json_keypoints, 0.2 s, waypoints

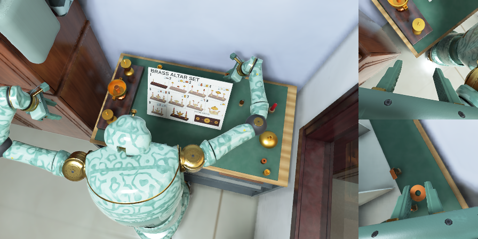R 600 -466 148, 27 45 -85, 85 -52 -1, 25. L 342 311 410, 13 -29 -95, -92 -39 -1, 58. Base. Camera -115 -197 1444, 35 0 -94, -6 -100 -2
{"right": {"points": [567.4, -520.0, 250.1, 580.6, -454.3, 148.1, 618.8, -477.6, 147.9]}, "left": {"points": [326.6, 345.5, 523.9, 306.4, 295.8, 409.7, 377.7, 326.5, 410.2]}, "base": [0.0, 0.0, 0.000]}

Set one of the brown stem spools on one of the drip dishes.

{"right": {"points": [582.1, -476.7, 277.5, 607.4, -418.0, 175.4, 625.1, -429.6, 175.3]}, "left": {"points": [326.4, 345.9, 523.9, 306.3, 296.1, 409.8, 377.6, 326.8, 410.2]}, "base": [0.0, 0.1, 0.000]}
